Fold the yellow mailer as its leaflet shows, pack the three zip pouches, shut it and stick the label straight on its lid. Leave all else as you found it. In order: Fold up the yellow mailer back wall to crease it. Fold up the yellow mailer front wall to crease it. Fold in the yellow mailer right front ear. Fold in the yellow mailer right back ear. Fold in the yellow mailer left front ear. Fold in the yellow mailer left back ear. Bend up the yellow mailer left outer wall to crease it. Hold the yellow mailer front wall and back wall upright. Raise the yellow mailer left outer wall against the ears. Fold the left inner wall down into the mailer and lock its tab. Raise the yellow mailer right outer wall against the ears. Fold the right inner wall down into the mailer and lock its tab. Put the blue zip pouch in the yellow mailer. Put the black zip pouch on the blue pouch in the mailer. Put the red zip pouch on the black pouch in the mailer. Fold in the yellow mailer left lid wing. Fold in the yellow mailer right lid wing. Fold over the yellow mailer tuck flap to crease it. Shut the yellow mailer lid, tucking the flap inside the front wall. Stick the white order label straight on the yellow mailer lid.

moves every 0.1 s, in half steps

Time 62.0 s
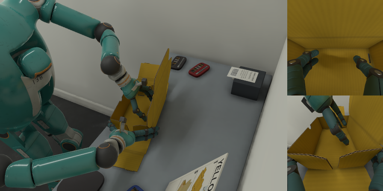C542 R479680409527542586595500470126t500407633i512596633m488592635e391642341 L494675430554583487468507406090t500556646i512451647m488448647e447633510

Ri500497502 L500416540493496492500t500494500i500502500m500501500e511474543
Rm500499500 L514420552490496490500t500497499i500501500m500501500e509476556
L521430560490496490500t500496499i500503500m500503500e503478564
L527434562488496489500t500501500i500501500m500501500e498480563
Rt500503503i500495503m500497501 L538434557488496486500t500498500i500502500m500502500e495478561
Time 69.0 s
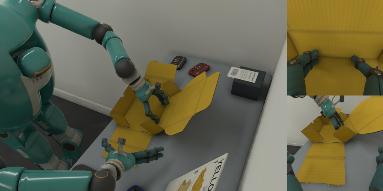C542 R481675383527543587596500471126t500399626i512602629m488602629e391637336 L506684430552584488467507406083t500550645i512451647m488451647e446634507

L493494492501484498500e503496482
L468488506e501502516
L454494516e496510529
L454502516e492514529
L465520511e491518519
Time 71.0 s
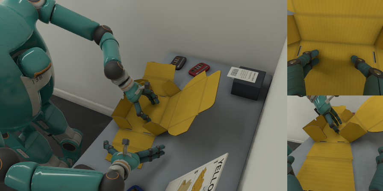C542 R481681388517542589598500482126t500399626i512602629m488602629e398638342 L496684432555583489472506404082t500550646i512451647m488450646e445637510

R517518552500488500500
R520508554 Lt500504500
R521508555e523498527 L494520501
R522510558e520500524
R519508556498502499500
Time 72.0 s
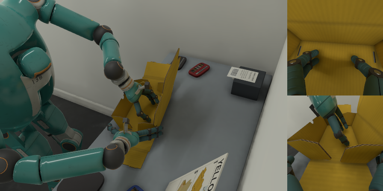C542 R481683411524543587597496476126t500399626i512603628m488602629e396643345 L496684432555583489472506404082t500550646i512451647m488451647e445637510

R500500534503520500500t500503503m500496502
R505498524502512501500t500502502i500497502m500498502
R506496512502502501500t500504503i500496504m500497502
R508496506 Lt500506500
R508494503500496503500i500496503m500499501 Lm500501500
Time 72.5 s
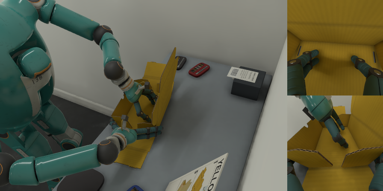C542 R482682413532542585594497466126t500403629i512604627m488598632e392645343 L496684432554583489472506404082t500550646i512451647m488451647e445637510

R509494501i500495504
R509494501499496502500
R507494500t500502502i500495504m500498502
R508494499499496502500
R510492497
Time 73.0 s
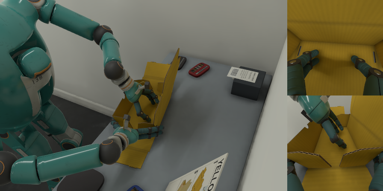C542 R483681412530542585594500467126t500404630i512600630m488597633e394644343 L496684432554583489472506404083t500550646i512451647m488451647e445637510

R508494499502496501500i500497502 Lt500506499
R507496500m500499500
R504498501500498500500
Rt500502501m500499500
Rt500502502m500499500
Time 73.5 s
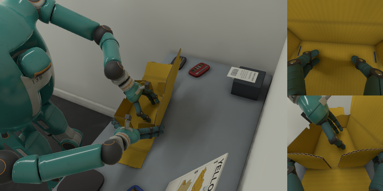C542 R484680412530542586595500467126t500404630i512599631m488595634e395644344 L496684432555583490472507404083t500551645i512451647m488451646e445637510

hold
R503498500 Lt500505500
Rt500503502i500497502m500499501 Lt500505501
R503498500m500498501
Rt500503502 Lm500500501
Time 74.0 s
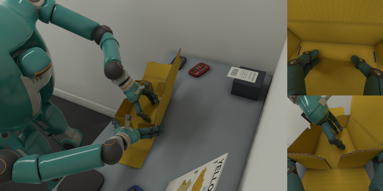C542 R484680412529542586595500468126t500406632i512598632m488593635e395643344 L496684432554583489472506404083t500551646i512451647m488451647e445637510

hold
hold
Rt500502502i500498502
Ri500497502m500499501
L494514501m500499500
Rt500503502 L485478504
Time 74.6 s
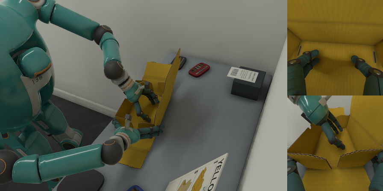C542 R484680412529542586595500468126t500406632i512597632m488592635e395643344 L496684432554583490472506404083t500551646i512451647m488451647e445637510

Rm500499500 L478436506t500505499
Rt500505503i500496502m500497501 L481400506500502500500t500496500i500501500m500501500e520460510
R498502499 L482402511496502499500t500489500i500505500m500505500e519458519
Rt500504503i500496503 L491422533488502499500t500494500i500501500m500501500
Rt500504503i500496502m500498501 L505442558484502498500t500489500i500507500m500507500
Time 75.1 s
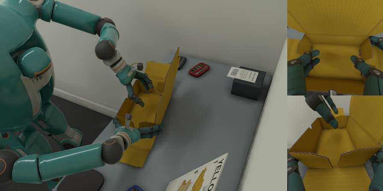C542 R484679412529542586595500468126t500409634i512594634m488589637e395643344 L491665435554583487470504405079t500549646i512453647m488453647e448630516

Rt500504503i500496503m500497502 L517460579478502499500t500501500i500502500m500502500
Rt500505503i500495503m500496502 L524470589476500500500t500499500i500504500m500504500e475500613
Rt500506503i500494503m500495502 L528480597476500500500t500501500m500502500e462498616
Ri500494504m500495503 L531484600477502498500t500498500i500504500m500504500e452496613
Rt500505503i500494503m500495503 L532488598477502498500t500497500i500504500m500504500e445494606
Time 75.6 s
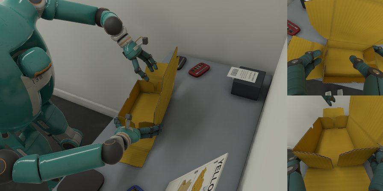C542 R484679412529542586595500468126t500413637i512590636m488585638e395643344 L498654460555577468469483406072t500546646i512457647m488457647e440630545

Ri500496502m500495503 L534494599476500500500t500496500i500505500m500505500e443492595
Rm500494503 L538502597477500501500t500496500e443492582
Rm500493503 L540510594479500502500t500496500i500504500m500504500e446492567
L542522585480500500500t500499500i500501500m500501500e452498552
Ri500499501m500493504 L542536578480498500500t500493499i500506499m500506499e458504537
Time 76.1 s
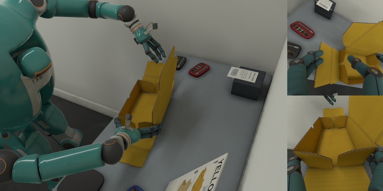C542 R484679412529542586595500468126t500414638i512588637m488583640e395643344 L508655484555569453469464412061t500541646i512462647m488462647e426628566

Rm500493504 L541550572482498501500t500497500i500502500m500502500
Rm500492504 L542554568483498500500t500495499i500504499m500504499
Rm500491504 L540566561484498498500t500499500i500499500m500499500
L535564553485498497500i500499500m500499500
L521544533491498499500i500499500m500499500
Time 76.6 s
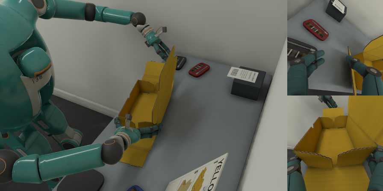C542 R484680412529542586595500468126t500414638i512588637m488582641e395643344 L519669502556560443470450418054t500536645i512465647m488465646e419633568

hold
hold
Ri500493504m500494503
hold
hold
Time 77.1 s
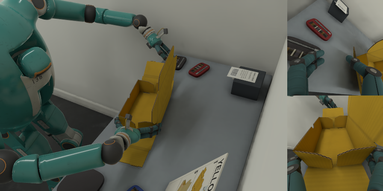C542 R484679412529542586595500468126t500414638i512585639m488581641e395643344 L520671503556559443471450419055t500536645i512465646m488465646e419635568

Rt500504502m500493503 L488516472492496501500
L480526443485494504500
L475502432482494504500
Rt500504502 L478462435483496503500
Ri500497502 L478450432485498504500
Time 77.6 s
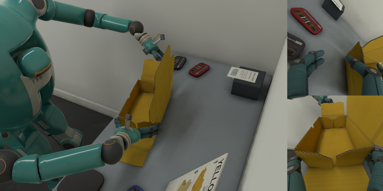C542 R484680412529542586595500468126t500415638i512583640m488580642e395643344 L515671490557554438475440424055t500536645i512465646m488465646e418639565

Rm500495502 L477454426486500502500
Ri500497502 L475468420488500503500
Ri500496502 L474482417488500503500t500501500i500499500m500499500
L478498422488500503500e509528464
Rt500504503 L482512433490500503500t500503500i500498500m500498500
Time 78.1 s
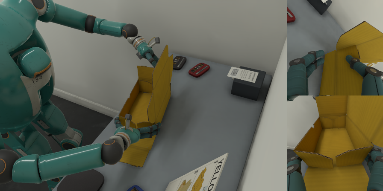C542 R484680412529542586595500468126t500415638i512582641m488580642e395643344 L508663469556548432478430432055t500536645i512464646m488464646e420645558

L485522439493500502500
Ri500496502m500495503 L487524443493500502500t500504500i500499500m500499500
Rt500506503i500495502m500494503 L492518464t500504501
Ri500494503m500493503 Lt500504501
Rm500493503
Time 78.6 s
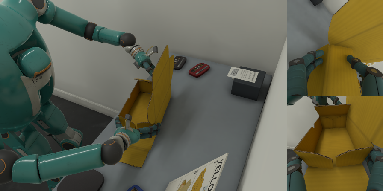C542 R484680412529542586595500468126t500415639i512581641m488580642e395643344 L506667459556545431479427435060t500538645i512463646m488461646e420651550

L496506495m500503500
Rt500507504 Lt500497500i500502500m500502500
Lt500493499i500505500m500505500
hold
hold
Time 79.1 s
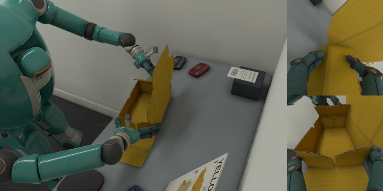C542 R484680412529542586595500468126t500415639i512581642m488580642e395643344 L506667459556545431478427435056t500536645i512466646m488460646e420651550

hold
Lm500505500
Rt500505503i500496503m500495503 Lt500499500i500499500m500504500
Rt500502501i500499501m500498501 Lt500501500i500498500m500503500
Rt500499500i500500499m500501500 Li500497500
Rt500498498i500501498m500502498 Lt500502500m500502500
Rt500497497i500503497m500503497 Li500498500
Rt500497497m500503497
Ri500503498 Lt500501500
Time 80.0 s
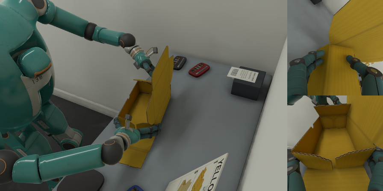C542 R484680412529542586595500468126t500411636i512585639m488583640e395643344 L506667458555545430478427435057t500537645i512465646m488461646e420651550

Lt500499500
Lt500499500m500501500
Ri500503499m500504499
Rt500503502i500499501m500501500
Rt500507504i500496503m500497502
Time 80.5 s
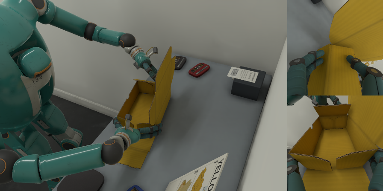C542 R484680412529542586595500468126t500409635i512588637m488587638e395643344 L506667458555545430479427436058t500538645i512465646m488462646e420651550

Ri500493504
Rt500505503i500494503m500497502
Rt500502501i500497501 Lt500499500
Rt500499500i500499500m500502499
Rt500498499i500501499m500503498 L501502496508502499500
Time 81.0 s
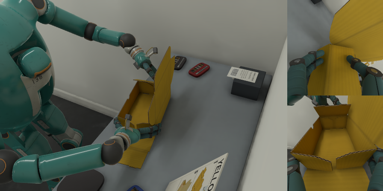C542 R484680412529542586595500468126t500412637i512586638m488583640e395643344 L506667458555545430479427436058t500538645i512465646m488462646e420651550

Rt500498499i500502500 L504504488521502495500t500499500i500499500
R500500500i500500501m500501500 L507504483530502492500t500496500i500502500m500503500
R500498497t500502501i500499501m500498502 L507506483534502490500t500496500i500503500
Rt500500499i500499500m500499501 L505508486536502492500t500494500i500504500m500505500
Rt500499499i500501499m500501499 L505512486535502493500
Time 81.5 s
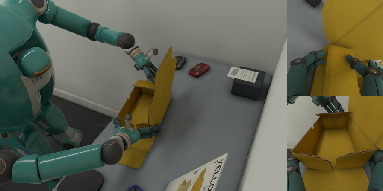C542 R484679412529542586595500468126t500411636i512588638m488584640e395643344 L507669455557558442473447420053t500535645i512467646m488464646e426649545

Ri500501499 L505514489534500490500t500493499i500505499m500505499e528486476
L503516492533500489500t500493499i500506499m500507500
L502518497533500489500t500492498i500506499m500507499
L501520498532498486500t500492499i500506500m500507500
L500520500529498484500t500491498i500506499m500508499
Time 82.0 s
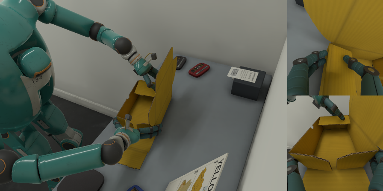C542 R484679412529542586595500468126t500409634i512590636m488586639e395643344 L508673454564567462469477408040t500528644i512474646m488470646e432647539

L499520504527498483500t500491498i500506499m500508499
Ri500498501 L500518507521498485500t500491498i500507499m500508499
L501516508511498488500t500490498i500507499
L501514508505500489500t500490498i500507499m500505499
L501514508504500491500t500489498i500507499m500506500
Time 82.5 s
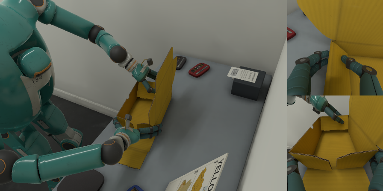C542 R484679412529542586595500468126t500409634i512589636m488586638e395643344 L508676455573562472468496405028t500523644i512479645m488477645e430649537

L502512507504500491500t500489497i500508498m500506499e495504506
L506508505504500491500t500489497i500509498m500507499
Rt500501500 L508506503505500489500t500489497i500510498m500508499
L510506500505500489500t500489497i500510498m500507499
L508506499505500489500t500489496i500511497m500508498
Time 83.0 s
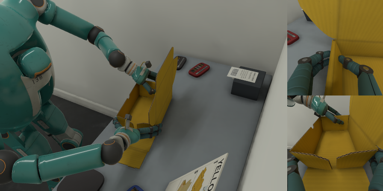C542 R484679412529542586595500468126t500409634i512589636m488586638e395643344 L509678456578557475468503405016t500516643i512483645m488483645e429651537

R500500500 L508506499505500489500t500488496i500513497m500508498
L507506500499500494500t500487495i500514495m500509497
Rt500499500 L504506501490500500500t500486495i500515495m500510497
Rt500501501 L502506504483500503500t500485494i500516494m500511496
L502506504482500504500t500484494i500516494m500512496
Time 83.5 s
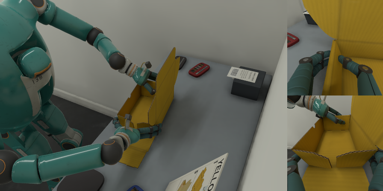C542 R484679412529542586595500468126t500409634i512588636m488586638e395643344 L511678456581552473468501405014t500515643i512485646m488484645e427652537

L502504504481500506500t500483493i500516494m500513496
L502504504479500505500e478518506
L502504504479500505500
L502504504479500505500
L503504502484500505500
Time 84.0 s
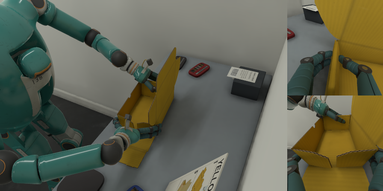C542 R484679412529542586595500468126t500410635i512588636m488586638e395643344 L511678457579549464468483407013t500515644i512487645m488484645e423655539

Lt500482492
hold
L502504501497498500500
hold
hold
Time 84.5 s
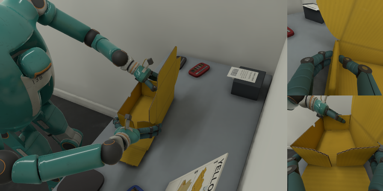C542 R484679412529542586595500468126t500411635i512588637m488586638e395643344 L511678457579549463469480407013t500515644i512488645m488484645e423655540

Ri500501500
Ri500501500
R499502502
Ri500499500
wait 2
L500506500497500500500t500478488i500515493m500516494
Lt500477488m500517494
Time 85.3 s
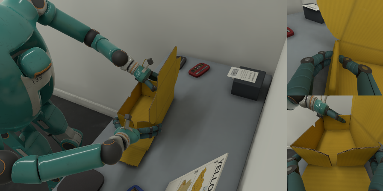C542 R484680412529542586595500468126t500411635i512589636m488586638e395643344 L511678457579548463469480407012t500515644i512488645m488484645e423655540

Ri500499501 L500506500497500500500t500476488i500517493m500518494
L500506500496500499500t500479490i500515494m500516495
Lt500482492i500512495m500513496
L500506500497498500500t500487495i500509497m500509498
Lt500495498i500503499m500503499
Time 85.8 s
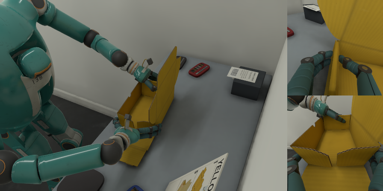C542 R484680412529542586595500468126t500411635i512589636m488586638e395643344 L511678457580547463469479407013t500515644i512488645m488483645e422656540

Lt500501500i500499500m500499500
L501504498499500502500t500502500i500498500m500498500
Lt500499500i500500499m500501500
L502504501502500501500t500500499i500499500m500500499
L502504501502500504500t500504500i500494500m500496500
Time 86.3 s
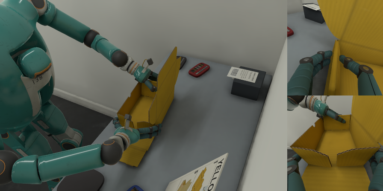C542 R484680412529542586595500468126t500411635i512589636m488586638e395643344 L511678457579549463469480407018t500518644i512485645m488481645e422656540

L497506500509502511500t500506500i500490500m500493500
L493506500517502520500t500507501i500491501m500492501
L490506500523504527500t500506501i500495501m500494501
L490506500523504527500m500498501
L490508500523504527500t500499500
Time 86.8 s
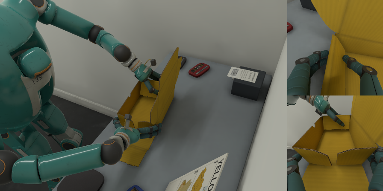C542 R484679412529542586595500468126t500411635i512588637m488586638e395643344 L509680457567569471469490405036t500528646i512476646m488473647e430649538

L488508499524504528500t500493498i500504499m500505499
L488508499524502528500t500487497i500508498m500508498
L490508500523502527500m500508498
L490508497523504527500t500492498i500509498m500507498
L488508496523504527500t500496499i500506499m500505499
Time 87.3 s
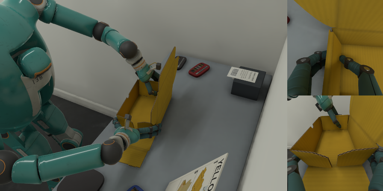C542 R484680412529542586595500468126t500410635i512589637m488586638e395643344 L506682457547587487468503405022t500518644i512479646m488479645e439642530

Rt500501501 L488508496523504527500t500498500m500503500
L490510497523504527500t500500501i500503500m500501501e527468456
L490512497523504527500t500501501i500503500m500500501
L490510497521504525500t500502501i500503500m500499501
Rt500503502i500499500 L492510497513502517500i500503499m500499500
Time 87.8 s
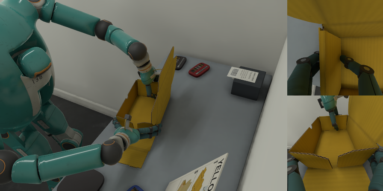C542 R484680412529542586595500468126t500409635i512589636m488586638e395643344 L503684458526597504463514408026t500520645i512477647m488478647e446634518

Lt500501500i500503499m500498500
R502500501i500498501 L498504499t500502500
Rt500503502 L498504499500500500500t500501500i500503499
Li500501500m500501500
Ri500498501 Li500502500
Rt500503502 Lt500497500i500505499m500504499
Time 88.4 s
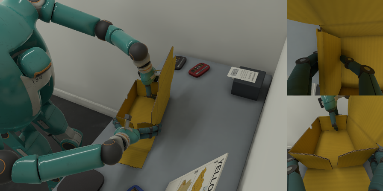C542 R484680412529542586595500468126t500410635i512588636m488586638e395643344 L502684457524597505463514408027t500520644i512476647m488477647e446634516

Lt500493498i500509497m500507498
Rt500504502 Lt500492498i500510497m500507498
Lt500491497i500512497m500508498
Lt500485494i500517495m500513496
Lt500480491i500521493m500518494
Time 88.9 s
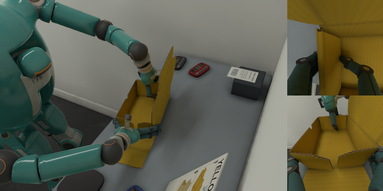C542 R484680412529542586595500468126t500411635i512588636m488586638e395643344 L502684458524597505463514408023t500518644i512477647m488479646e446634516

Lt500478490i500523492m500519493
L501502498t500478489i500524491m500520492
Rt500502502i500498502 Lt500479490i500522492m500518493
Lt500483492i500521492m500516494
Ri500497502 L499498494i500519493m500515495
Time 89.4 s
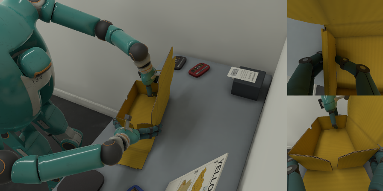C542 R484679411529542586595500468126t500410635i512589636m488586638e395643344 L503685458524597506463515408004t500507640i512485645m488487644e446634516

Lt500487494i500520492
Ri500496502 Lm500516494
Ri500496502
Rt500504502
L501500496497500500500
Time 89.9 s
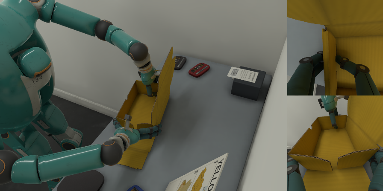C542 R484679411529542586595500468126t500410635i512588636m488586638e395643344 L503685458524597506463514408004t500507641i512485645m488488645e446634516

Ri500497502 L501498496486500505500
L501498498473502510500
L502496501466502512500
L502496501465500511500
L501496498465500511500
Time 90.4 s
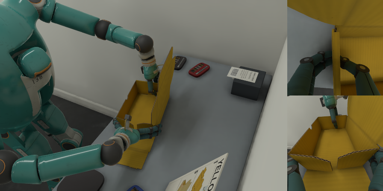C542 R484679411529542586595500468126t500411635i512588636m488586638e395643344 L503684459515597482463489408004t500509643i512487645m488488644e444636523

Ri500496503 L501494498467500511500t500484491i500517493m500514494
L501494496478500506500
L501496496
hold
hold
L500498493497500500500
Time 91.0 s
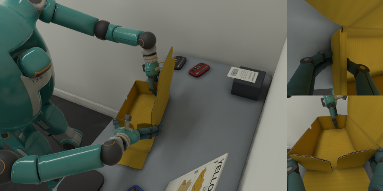C542 R484679411529542586595500468126t500411635i512589637m488586638e395643344 L503684459511595471464477410005t500509643i512488644m488488644e442638526

hold
Lt500484491i500514495m500512495
L499496494t500486492i500513495m500511495
Ri500495502 Lt500491495i500509497m500507497
Lt500494497i500506499m500505499
Lt500497498i500503499m500503499
Lt500499500i500501500m500501500
L505496494497500490500t500501500i500500499m500500499
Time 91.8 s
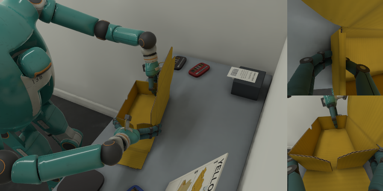C542 R484679411529542586595500468126t500411635i512587637m488586638e395643344 L503684459510595471464476410007t500510643i512486645m488486645e442638526

L509494491498498476500
Rt500503502i500497502 L513492492499498464500i500502499m500502499
L514490491498498459500e482516529
Rt500501501 L516490492498496459500i500504499m500504499
Rt500500501 L516492492498496459500
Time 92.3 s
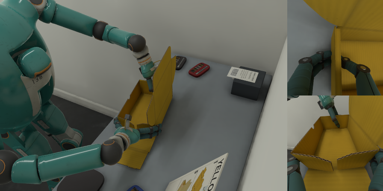C542 R484679411530542586594500467126t500413637i512588636m488586638e394643344 L506682458534589471460486409010t500511643i512484645m488484645e438642532

Rt500499500 L516492492498498459500i500504499m500505499
L516492492498498459500
L515490493498496459500t500499500i500504499m500505499
Rt500500499 L513492492498496459500
Rt500500499i500497502 L514492491500498460500t500506502i500500501m500501501
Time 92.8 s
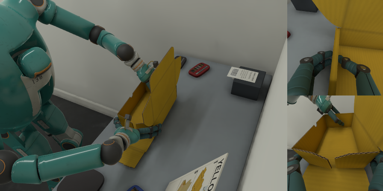C542 R484679412530542586595500467126t500411636i512587637m488586638e394643344 L511680456567568472460501408008t500512644i512487645m488486645e431649534

Rt500500499 L516494492498498462500t500507503i500499502m500500502e476526500
Ri500498502 L512494497494498471500t500499500i500500501m500500501
Rt500499500i500501500 L506498502487498488500t500491497i500504499m500505499
Rt500499500i500502499 L503498502483498500500t500483493i500509496m500509496
Ri500502498 L502500504482500504500t500502501i500501501m500500501
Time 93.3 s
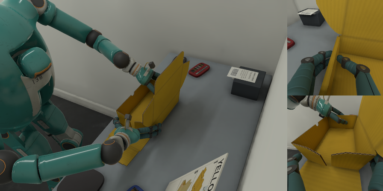C542 R484680412529542586595500468126t500411635i512586638m488586638e395643344 L514679455579552469462501407006t500511644i512488645m488487646e426654535

Rt500498499i500504497m500505497 L502500504479500505500t500495498i500505499m500507498
Rt500497498i500505497 L502498504479500505500t500486493i500512496m500515494
Rt500497498i500505498m500505497 L500500503481500506500t500476486i500518491m500521490
Rt500497498i500504498 L502500504481500506500
Rm500502498 L503500502485500504500t500476487m500521490
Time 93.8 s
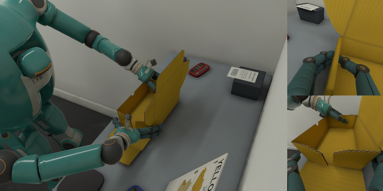C542 R484680412529542586595500468126t500408634i512592635m488591636e395643344 L514678456577550459463483409004t500511644i512492645m488488646e423656538

L502500501i500515493
Le502496504
hold
hold
hold
